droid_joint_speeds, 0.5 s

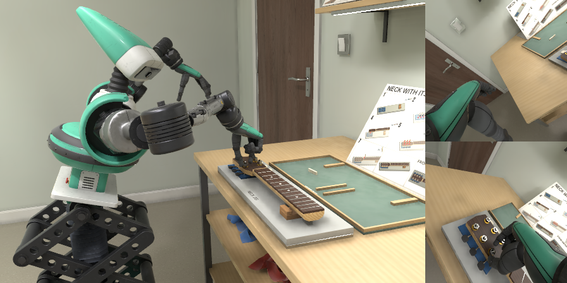R joints 143 73 -116 136 78 -60 42, 472 -169 70, 0 -1 -100, 91 41 -1, 12, tips 15 27 124, 15 66 125, 6 43 72, -10 40 64, -22 39 59. L joints 110 75 -45 136 92 -104 58, 403 230 224, 0 0 -100, -100 0 0, 96, tips 15 12 123, 21 -106 124, 4 -106 125, -13 -107 122, -28 -104 102. Torso joints 115. Base. Camera 88 -1277 432, 24 94 -25, 97 -26 -5

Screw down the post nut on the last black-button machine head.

[-0.38, -0.18, 0.28, -0.65, 1.43, -0.15, -2.66, 0.88, 0.000, 0.000, 0.000, 0.000, 0.000, 0.000, 0.000, 0.001, 0.002, 0.000, 0.000, 0.003, 0.002, 0.000, 0.002, 0.00, 0.00, 0.00, 0.00, 0.00, 0.00, 0.00, 0.00, 0.000, 0.000, 0.000, 0.000, 0.000, 0.000, 0.000, 0.000, 0.000, 0.000, 0.000, 0.000, 0.000, 0.000, 0.000, 0.000, 0.000, 0.000, 0.000]
